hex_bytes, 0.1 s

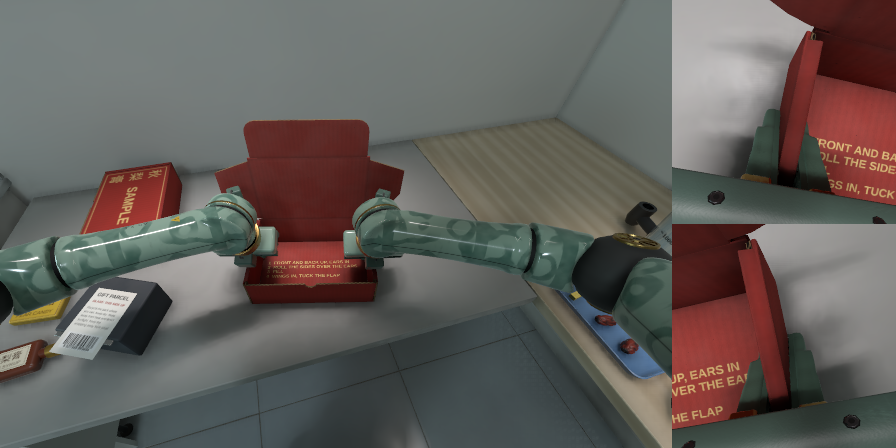R 72 523 382, 2 91 42, 100 -3 2, 10. L -169 514 381, -2 91 42, 100 2 2, 9. Base. Head 0 48. Camera 548, 0 74 67, 100 0 0

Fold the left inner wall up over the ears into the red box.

800800800800800800EEE7EC80482F800800800ED6800800800800800
